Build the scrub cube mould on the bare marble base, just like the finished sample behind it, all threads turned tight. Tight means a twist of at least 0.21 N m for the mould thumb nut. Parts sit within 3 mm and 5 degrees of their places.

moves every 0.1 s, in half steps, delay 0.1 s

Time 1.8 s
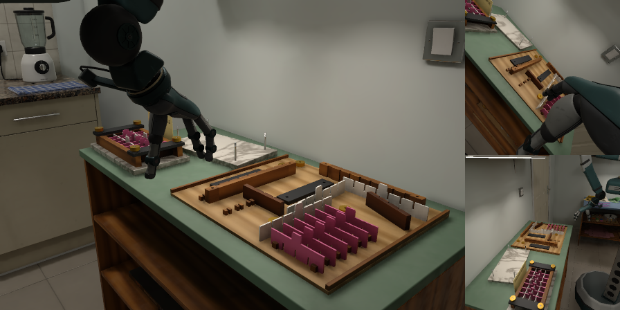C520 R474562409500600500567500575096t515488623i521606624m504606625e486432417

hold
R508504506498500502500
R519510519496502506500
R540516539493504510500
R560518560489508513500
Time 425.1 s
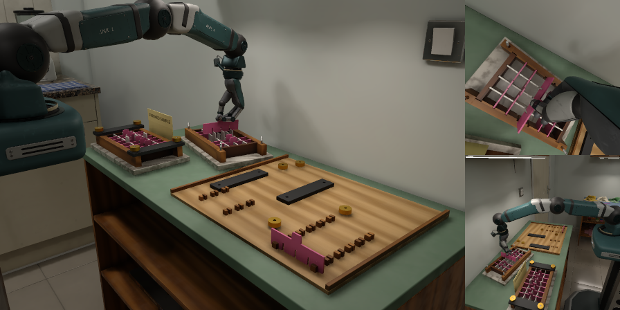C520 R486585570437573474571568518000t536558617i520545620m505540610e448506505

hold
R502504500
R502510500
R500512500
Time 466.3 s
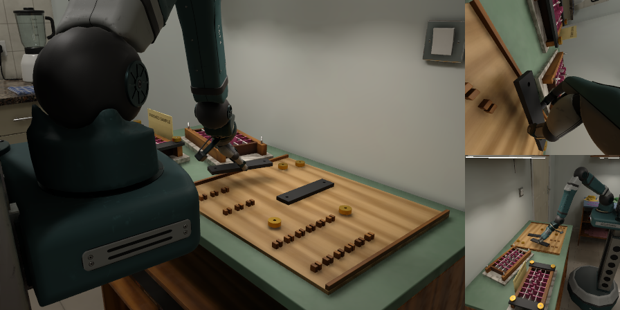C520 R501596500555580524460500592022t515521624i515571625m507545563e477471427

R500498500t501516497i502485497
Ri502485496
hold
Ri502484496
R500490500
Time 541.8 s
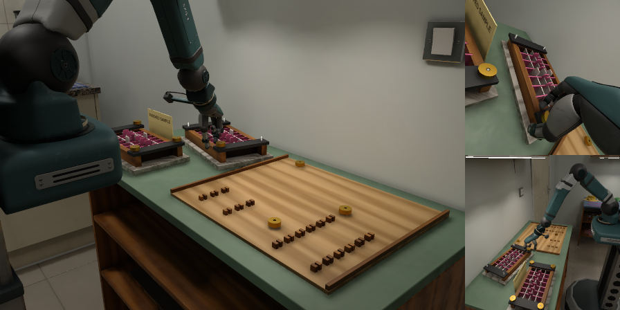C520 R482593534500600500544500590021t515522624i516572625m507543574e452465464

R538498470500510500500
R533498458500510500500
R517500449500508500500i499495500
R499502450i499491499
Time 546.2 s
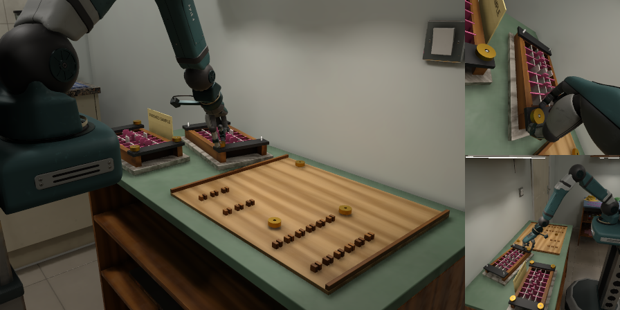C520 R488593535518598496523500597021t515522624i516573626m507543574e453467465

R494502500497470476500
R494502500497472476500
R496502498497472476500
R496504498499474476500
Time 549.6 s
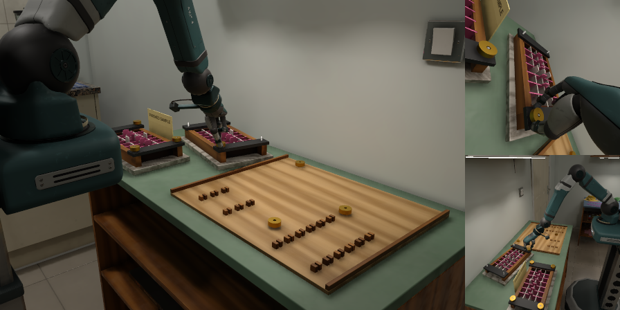C520 R488593534513599501533495594008t511529624i527560625m507545563e454467465

R506500496510538527500t513529489i494476489
R506500496512540527500
R510500493516540527500
R511500489517538523500i503477490
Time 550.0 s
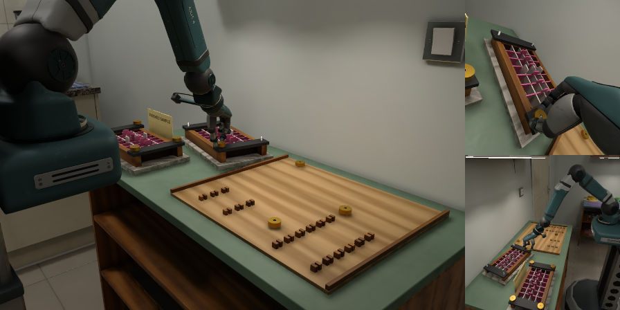C520 R487593535494599509558496581008t519530624i515562625m507545563e455467464

R511500489511524515500
hold
Rt503526490
hold
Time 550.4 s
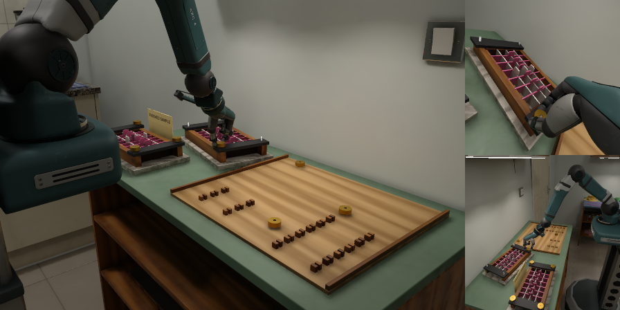C520 R488593535489598515567496575008t520530624i515562625m507545563e455467464

R502500498500500500500
hold
R504498496
hold
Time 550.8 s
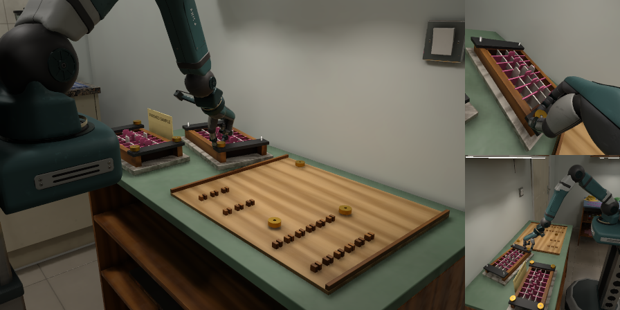C520 R487593535489598515566496575007t519531624i516562625m507545563e455467464

R504498496
R500500498500500500500t502526489i504477490
hold
hold
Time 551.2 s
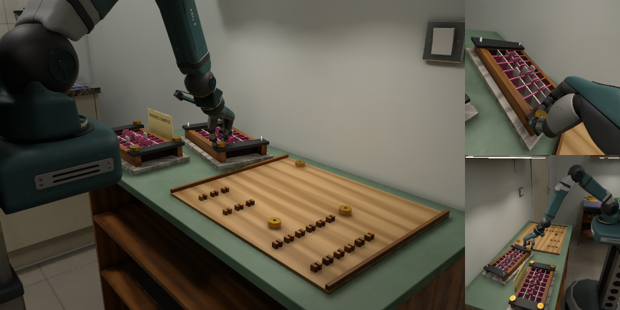C520 R487593535489598515566496575007t518531623i516562625m507545563e455467464

hold
R500500500
hold
Rt502525490i504476490
hold
Rt502521492i503479492
Rt501509497i501491497
Rt500499500i500501500
Rt501498500i501503500
Rt501496500i501504500
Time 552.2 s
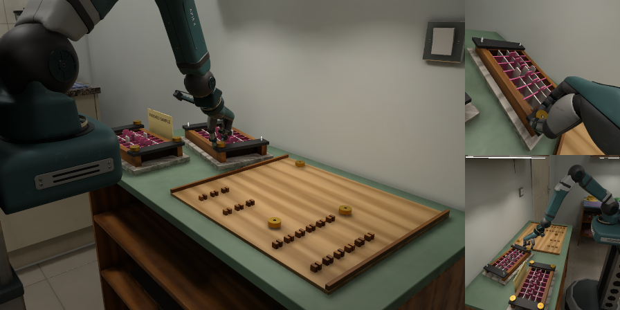C520 R487593535489598515566496575009t517529624i515563625m507545563e455467465

Rt500490500i500510500m500499504
Rt498490500m500498507
Rt498494501m500498508
Rm499500506
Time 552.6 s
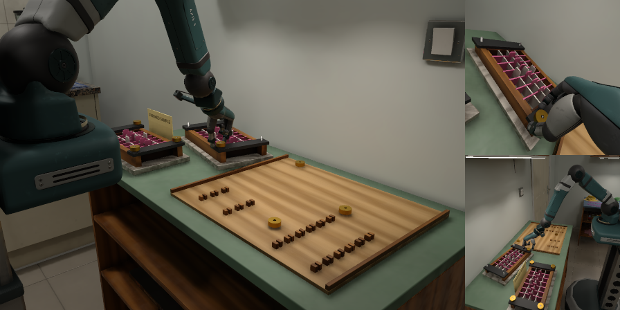C520 R487593535489598515566496575022t516520624i516573625m507543568e455467465

Rm499501505
hold
hold
hold
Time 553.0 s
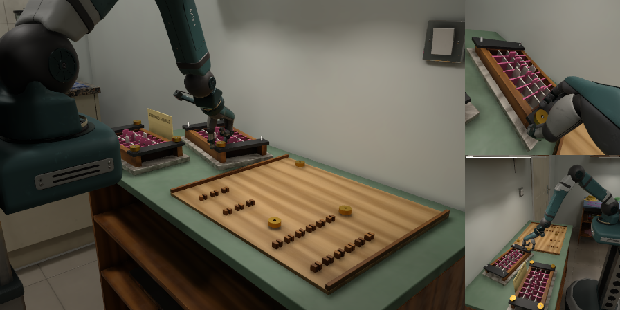C520 R487593535489598515566496575024t515520625i516574625m506544574e455467465

hold
R506498494
R511496491498500498500
R506494494489484491500
R498496504477466483500
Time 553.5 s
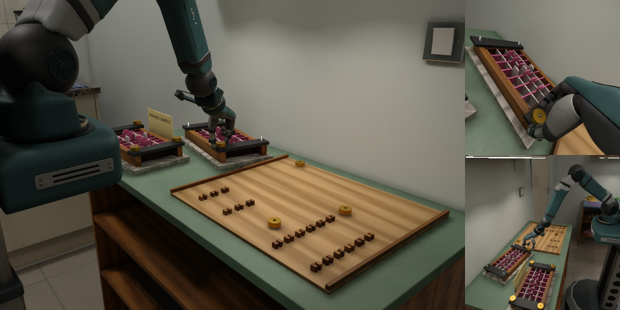C520 R488593534491599511563497577024t515520625i516574625m506544574e455467464

R494498508477456477500
R494500504482456475500
R494500502486456473500
R494500502490456471500
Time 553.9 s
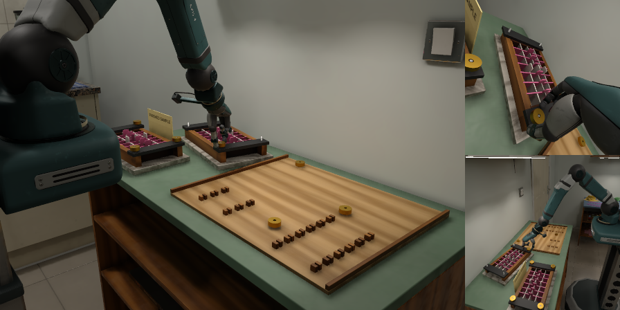C520 R488592535508600497536500593024t515520625i516574625m506544574e454467464

R492502502492456467500
R492502500494456466500
R494502498496456464500
R492504498498458462500
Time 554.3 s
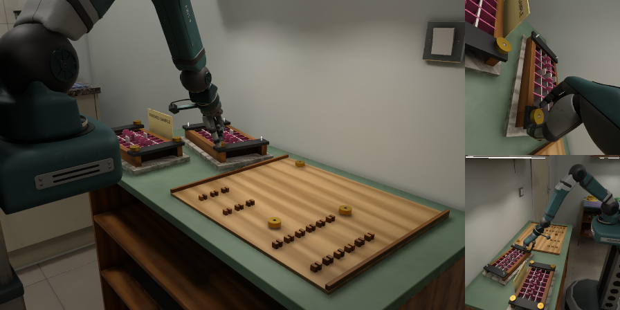C520 R487593535533594499504500600024t515520625i516574625m506544574e452466465

R494504498500466468500
R496504498501478478500
R498502500501490490500
hold
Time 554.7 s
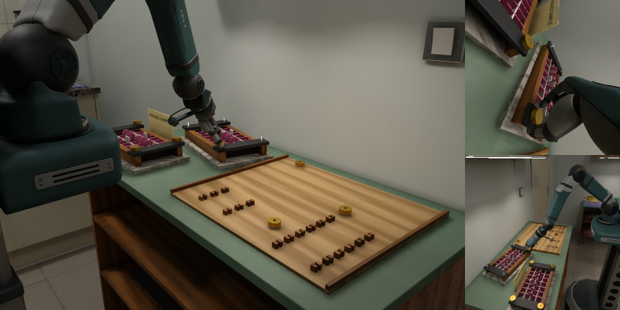C520 R487593535548587506486500599024t515520625i516574625m506544574e451467466

R500500500500500500500
hold
Rt500506500i500496501
hold
Ri500496500
Rt500505500i500493500
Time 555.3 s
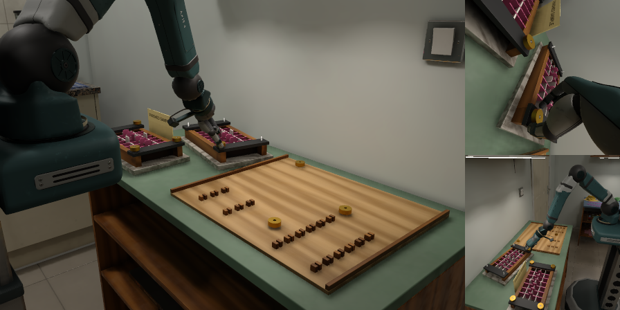C520 R487593535549587506486500599018t516524625i516571626m506544574e451467466

Rt499500500
Ri500494500
Ri500493500
Rt500507498i500494498
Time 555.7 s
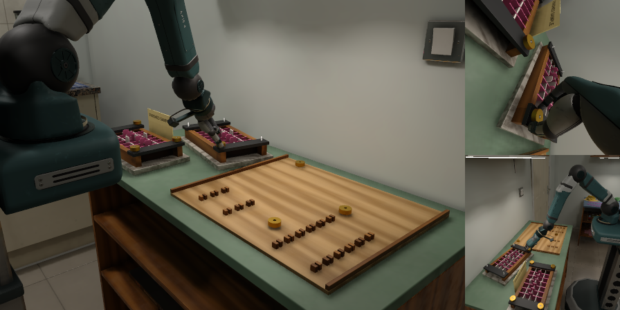C520 R487593535548587507486500599015t515524625i516564626m506544574e451467466

Rt501518495i502484494m500500498
Rt502528491i504476490m500500497
R500500498502500498500t503530489i505472488
R500500496508500496500t502529490m500500497
R500500496512500495500t502525491i504476490m500500497
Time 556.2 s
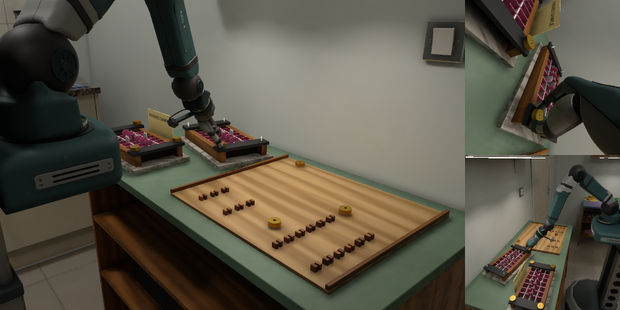C520 R487593534549586509486498599010t515528624i515563625m506544571e451467466

R502500498510500495500t503526491i505474489m500500497
R504500498t503527490i503473488m500500497
Rm500500497
Rm500500497
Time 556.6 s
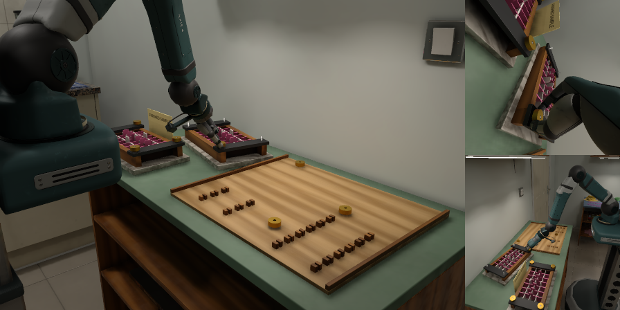C520 R487593534551585512486494599010t514529624i516563625m506544567e452468467

R504500500500504504500
R506500502499516518500m500500497
R510498503498530534500
R512498503500538540500
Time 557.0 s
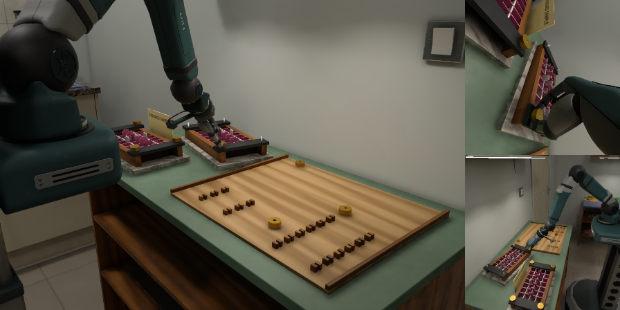C520 R487593534542591507498494600009t514529624i519563625m506544564e452467466

R510498503500538538500t505526490m500501499
R512498501504538534500
R512498499506540532500
R514498497508540533500t509527490
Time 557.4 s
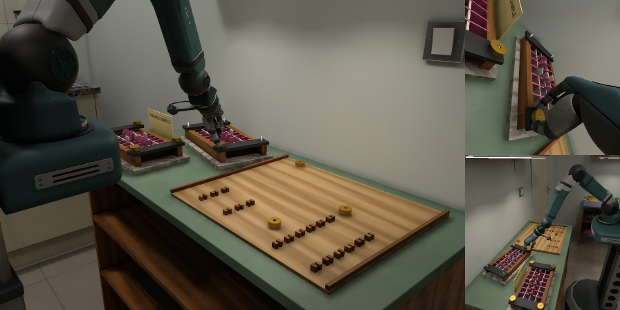C520 R487593535518598501526494596009t511529623i520562625m506545563e453467465

R516498495508540531500
R516500493510540529500
R515500491514542527500t512527490
R509500491516540525500
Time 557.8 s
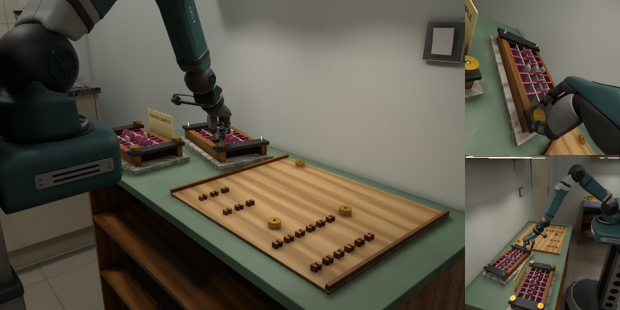C520 R488593534499600506552495585009t511529623i520562625m506545562e455467464

R506502492517538523500
R506502492511524517500t514527490
Rt516527490
R504500494500504502500t518527490
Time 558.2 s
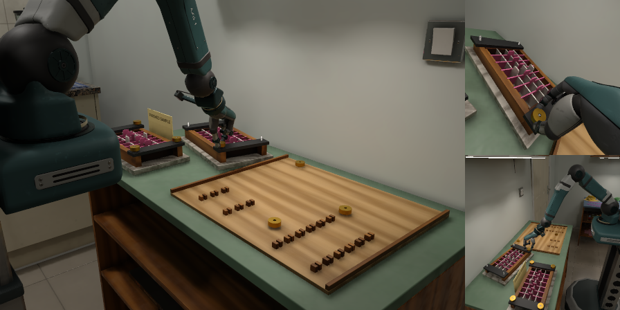C520 R488593534490598515566496575008t509530623i520562625m506545562e455467464

hold
Rt513521494i499478491
Rt505507499i499493498
Rt499499500i500501500
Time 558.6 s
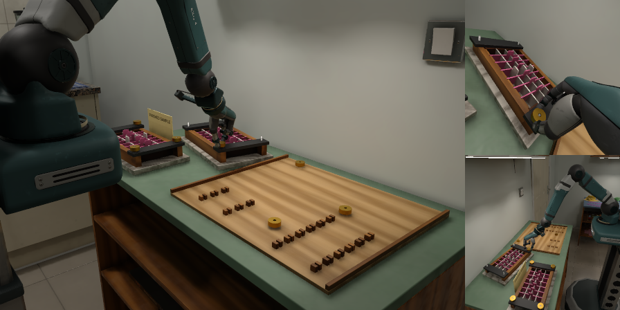C520 R488593534490598515567496575009t509529623i519563625m506545562e455467464

Rt500497500i501503500
Rt500495500i501504500
Rt504490501i499509500m500499505
Rt505491501i498510500m500499506
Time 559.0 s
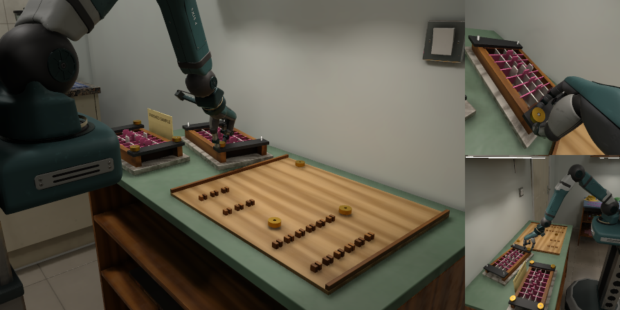C520 R488593534489598515567496574015t509526623i520567626m506545563e456467464

Rt505494501i496506500m500500506
Rt503499500i496501499m500500506
Ri497499500m500500506
Rt501501500
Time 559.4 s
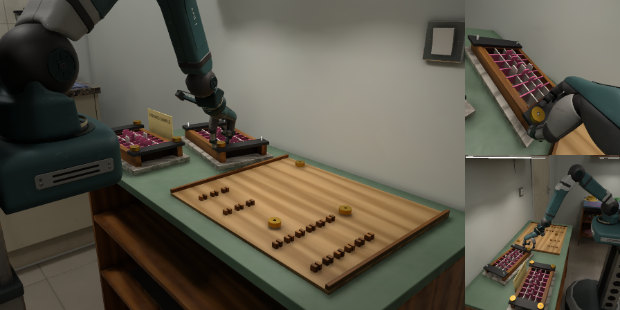C520 R488593534489598515567496574025t514519624i516574625m506544572e456467464

hold
Rm500500501
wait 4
R500498500498498498500
R498496504489482491500
R496496508479466483500
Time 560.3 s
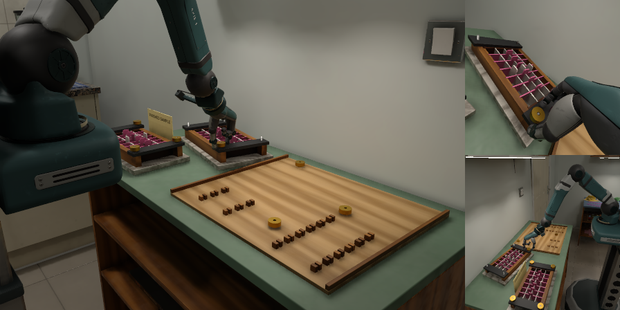C520 R488593534490599513566497575024t515520624i515574626m506544574e455467464

R494496508477458477500
R494498506482456475500
R494500504486454471500
R494502502488456469500
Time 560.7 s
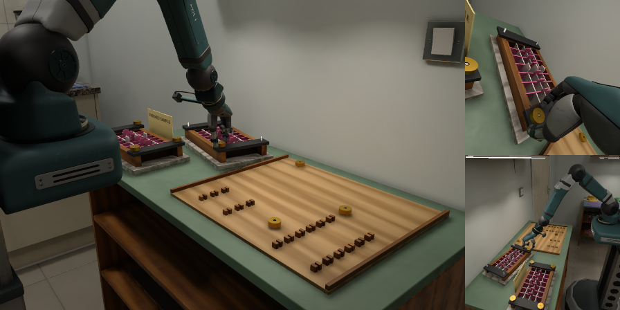C520 R488592535506600498540500592024t515520624i515574626m506544574e454466464

R492502500492456467500
R492500500494456466500
R492502500496456464500
R492504498498458462500
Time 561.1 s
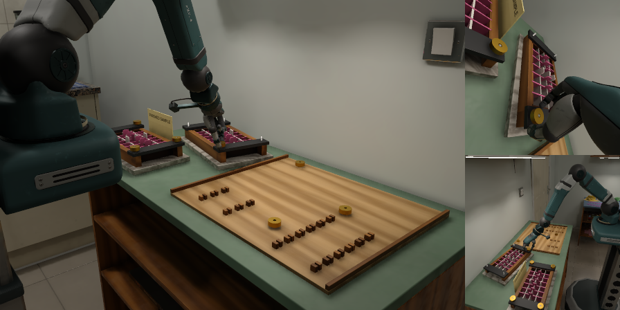C520 R488592534530595498508499600024t515520624i515574626m506544574e452466465

R494504498500466468500
R496504498501478478500
R498502500501490490500
R500502500
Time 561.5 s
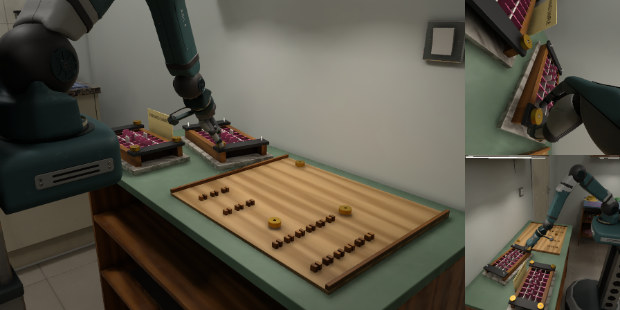C520 R487593534548587507487500599024t515520624i515574626m506544574e451467466

hold
hold
Rt501505500i500494499
hold
Ri500494500
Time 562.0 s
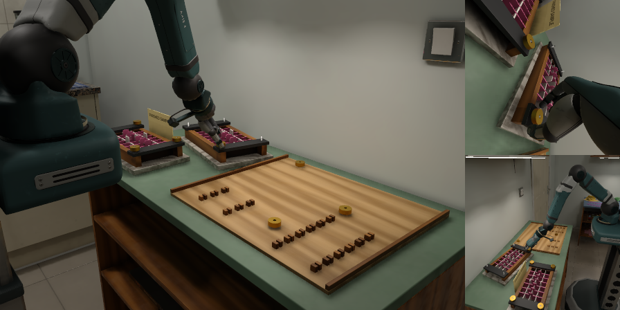C520 R487593535549587506487500599020t515522624i515572625m506544574e452467466

Rt500504500i500496500
Rt500504500i500496500
Rt500501500i500495500
Rt500499500
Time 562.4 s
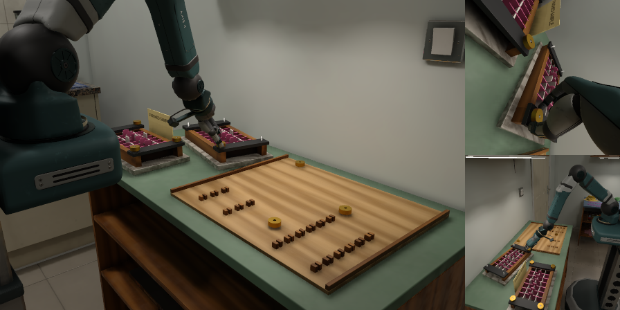C520 R487593534548587506487500599014t515525625i516567625m506544574e452467466

Rt500505499i500496499
Rt501517496i502487496m500500498
R500500498t502527491i503477491m500500497
R500500498502500498500t503529490i504475490m500500497
R500500498508500496500t503529490i505473489m500500497
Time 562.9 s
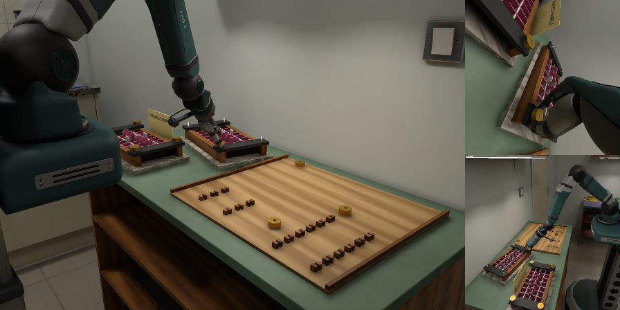C520 R487593534549587507487500599011t516528624i515564625m506544572e452467466

R500500498512500495500t502528490m500500497
R502500498510500495500m500500497
Rm500500497
hold
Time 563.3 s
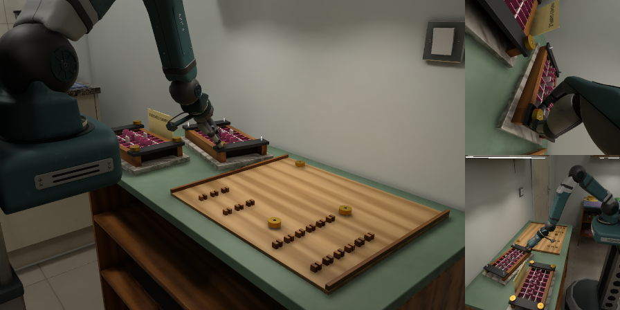C520 R487593534551585512486494599010t515529624i515564625m506544569e452468467

Rm500500497
R504500500502502502500
R508498502499514516500t503526490m500500497
R510496505498528532500
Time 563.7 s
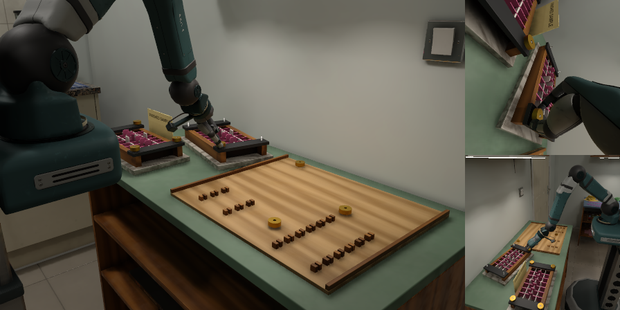C520 R487593534548587510490494599010t515529624i516565625m506544565e452467466

R512496503500536538500
R512496503502538536500m500501498
R510498501504538534500
R506498500504538532500
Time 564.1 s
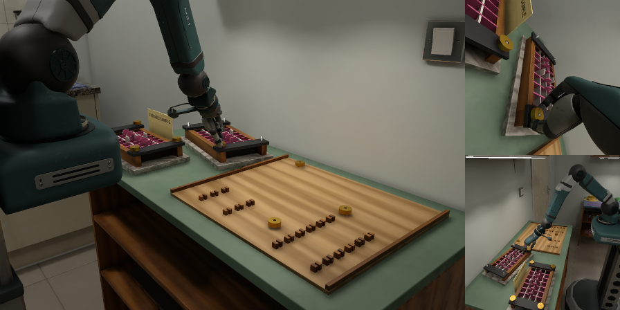C520 R488593534525597501517495598010t514529624i516564625m506545563e453467465

R508498498506538530500
R508498498508538529500t507526491
R508498496510538527500
R506500494511534523500
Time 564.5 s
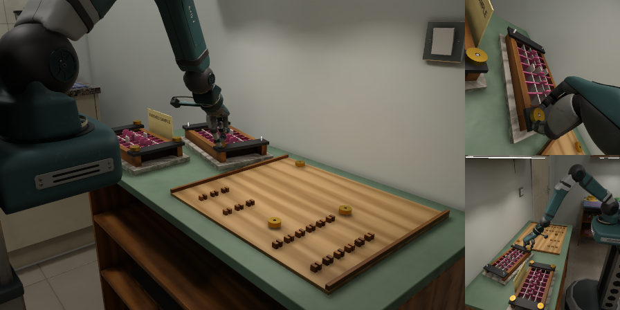C520 R488593534505600502543496590009t510529624i516563625m506545562e454467464

R506500494507522514500t511527490
hold
hold
Rt510520494i502481493
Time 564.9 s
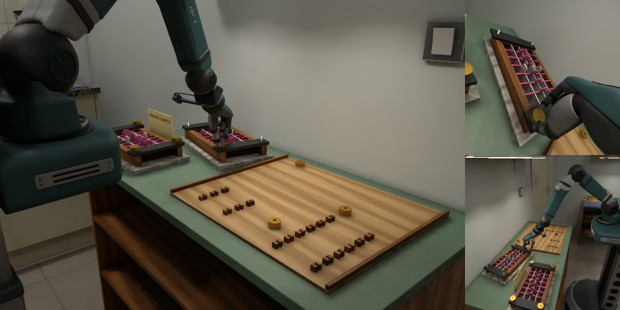C520 R488593534499600505552496585010t508529624i517564625m506545562e455467464

Rt503507499i500493498
Rt500499500i500501500
Rt500497500i500503500
Rt500495500i500505500
Rt504490500i500509500m500499505
Rt505493501i499510500m500498507
Rt505496501i499505500m500499509
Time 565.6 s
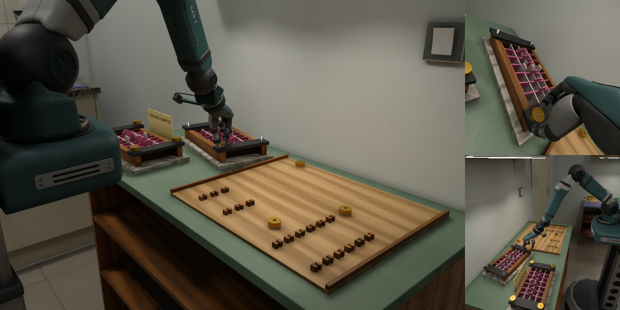C520 R489593534499600505552496585021t510522624i517572625m506544565e455467464

Ri499500500m500500506
Rt502500500m500500505
hold
Rm500500502
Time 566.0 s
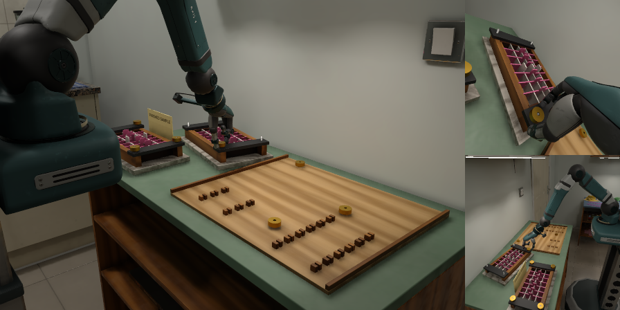C520 R489593534499600505552496585024t514520625i516574625m506543572e455467464

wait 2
R500498500
R498498500498498500500
R496498504491484491500
R494498506483466483500
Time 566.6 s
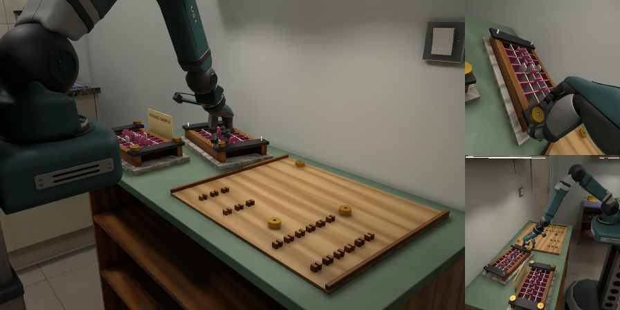C520 R488593534499600504551497586024t515520624i516574625m506543574e455467464

R492498505484458475500
R492498504488456471500
R494500500492456469500
R494502498494458468500
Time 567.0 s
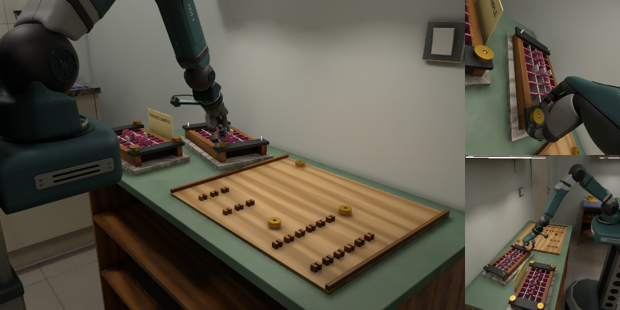C520 R488592535518598496523500597024t515520624i516574625m506543574e453466465

R494504498496458464500
R492504498498458464500
R494504500500468470500
R496504498501480480500
